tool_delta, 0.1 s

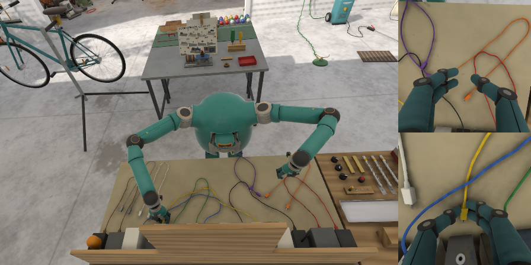R -312 1169 423, 5 99 -11, 100 -5 -3, 8, tips 0 -15 146, 12 10 147, -12 12 147. L 362 1043 596, -4 97 22, 100 5 -1, 22, tips 0 20 145, 12 -19 146, -12 -19 146. Base. Camera 2038, -7 74 67, 100 10 0

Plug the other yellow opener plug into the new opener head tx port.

R501502504499500500492t500509496i500494497m500494497 L499500499t500500500i500500500m500500500 B500500500
